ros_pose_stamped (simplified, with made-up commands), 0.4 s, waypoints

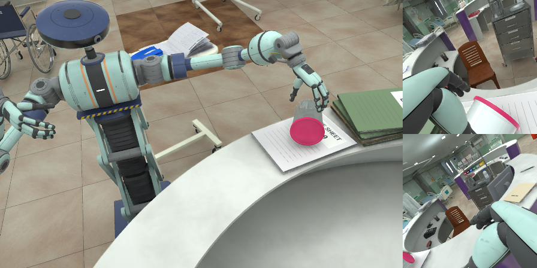R 470 -103 1420, -11 90 -41, 99 10 -4, 96, tips 15 -12 123, 21 106 124, 4 106 125, -13 107 122. L 494 722 1268, 11 -7 -99, -84 -53 -6, 96, tips 15 9 124, 21 -103 125, 4 -103 126, -13 -104 122. Camera 1394 244 2011, -76 8 -65, 21 97 -12
right_pose: {position: {x: 0.4702, y: -0.1031, z: 1.4202}, orientation: {x: -0.572, y: -0.615, z: -0.351, w: 0.414}}
right_gripper: {position: 0.0960}
right_thumb: {thumb_x: 0.0149, thumb_y: -0.0120, thumb_z: 0.1231}
right_index: {index_x: 0.0211, index_y: 0.1056, index_z: 0.1242}
right_middle: {middle_x: 0.0039, middle_y: 0.1063, middle_z: 0.1253}
right_ring: {ring_x: -0.0126, ring_y: 0.1067, ring_z: 0.1216}
left_pose: {position: {x: 0.4937, y: 0.7221, z: 1.2678}, orientation: {x: 0.873, y: -0.483, z: 0.068, w: 0.005}}
left_gripper: {position: 0.0960}
left_thumb: {thumb_x: 0.0153, thumb_y: 0.0090, thumb_z: 0.1240}
left_index: {index_x: 0.0214, index_y: -0.1026, index_z: 0.1252}
left_middle: {middle_x: 0.0036, middle_y: -0.1029, middle_z: 0.1258}
left_ring: {ring_x: -0.0128, ring_y: -0.1036, ring_z: 0.1216}

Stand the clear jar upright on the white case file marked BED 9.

right_pose: {position: {x: 0.4700, y: -0.1030, z: 1.4202}, orientation: {x: -0.572, y: -0.615, z: -0.351, w: 0.414}}
left_pose: {position: {x: 0.4947, y: 0.7241, z: 1.2515}, orientation: {x: 0.912, y: -0.410, z: 0.020, w: -0.014}}
left_thumb: {thumb_x: 0.0153, thumb_y: 0.0194, thumb_z: 0.1189}
left_index: {index_x: 0.0214, index_y: -0.1129, index_z: 0.1201}
left_middle: {middle_x: 0.0036, middle_y: -0.1136, middle_z: 0.1208}
left_ring: {ring_x: -0.0129, ring_y: -0.1143, ring_z: 0.1177}
